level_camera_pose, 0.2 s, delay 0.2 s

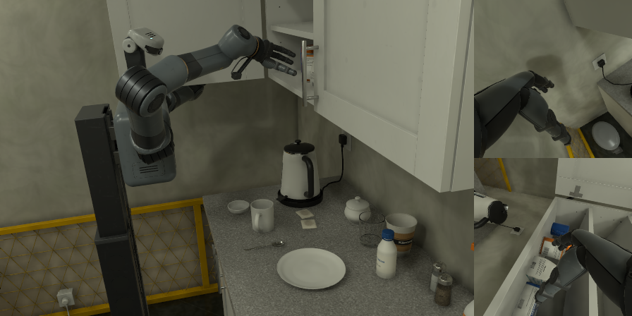R 148 225 1329, 88 48 3, -2 -4 100, 96, tips 17 -13 122, 29 106 123, 6 107 125, -18 107 121. L 122 313 1890, 0 100 0, -98 0 -19, 96, tips 17 13 122, 29 -106 124, 6 -107 125, -18 -107 121. Camera 783, -3 36 93, 100 7 0
R537556582588548503498496600096t500500500i500500500m500500500r500500500 L531578723500600500402500481096t500500500i500500500m500500500r500500500

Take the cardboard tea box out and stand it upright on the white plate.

R541557585590541516482500598096 L530578723
